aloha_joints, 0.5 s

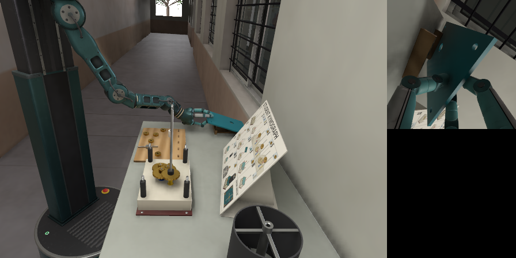R joints -60 20 59 -37 -37 49, 477 467 81, 85 53 2, -2 -1 100, 0, tips 0 -13 149, 5 3 151, -5 3 151. Torso joints 649. Base. Camera 954 -629 586, -42 80 -44, 87 49 6
[-1.043, 0.342, 1.028, -0.646, -0.642, 0.859, 0.00, 0.000, -0.013, 0.149, 0.005, 0.003, 0.151, -0.005, 0.003, 0.151, 0.649, 0.000, 0.000, 0.000]

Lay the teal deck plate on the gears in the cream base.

[-1.055, 0.335, 0.960, -1.163, -0.483, 1.332, 0.27, 0.000, 0.014, 0.131, -0.030, -0.018, 0.114, 0.031, -0.018, 0.114, 0.649, 0.000, 0.000, 0.000]
